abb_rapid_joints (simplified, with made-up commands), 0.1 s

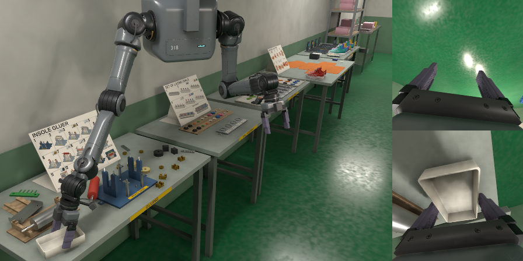R joints 20 21 35 27 10 -39 30, 380 -658 33, 8 -34 -94, 97 24 0, 94. L joints -11 6 0 126 1 -95 -1, 417 279 328, 34 8 -94, 2 100 9, 94. Torso joints 716. Base. Camera 1538 -707 908, -82 43 -38, 45 89 2
T_ROB_R: MoveAbsJ [20.0,21.0,35.2,27.2,9.8,-38.8,29.5], v10, fine, tool0;
T_ROB_R: g_MoveTo 94.0;
T_ROB_L: MoveAbsJ [-11.4,5.7,-0.1,126.0,0.8,-94.6,-0.5], v10, fine, tool0;
T_ROB_L: g_MoveTo 94.0;
Set_torso [716.0];
Set_base [0.0,0.0,0.0];

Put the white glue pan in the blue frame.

T_ROB_R: MoveAbsJ [19.9,21.0,35.2,27.3,9.8,-38.8,29.5], v10, fine, tool0;
T_ROB_R: g_MoveTo 78.0;
Set_base [-0.1,0.0,0.0];
